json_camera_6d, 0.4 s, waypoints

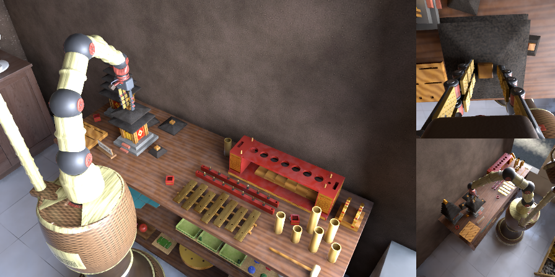R -435 -182 1933, 2 74 67, 83 36 -43, 40. Base. Camera 1422, -2 -74 -67
{"arm": {"position": [-0.435, -0.182, 1.933], "rotation": [0.561, -0.561, 0.609, 0.828, 0.365, -0.426], "gripper": 0.040}, "base": [0.000, 0.000, 0.000]}

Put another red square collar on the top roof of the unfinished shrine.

{"arm": {"position": [-0.449, -0.222, 1.904], "rotation": [0.507, -0.598, 0.622, 0.862, 0.330, -0.386], "gripper": 0.056}, "base": [0.000, 0.000, 0.000]}
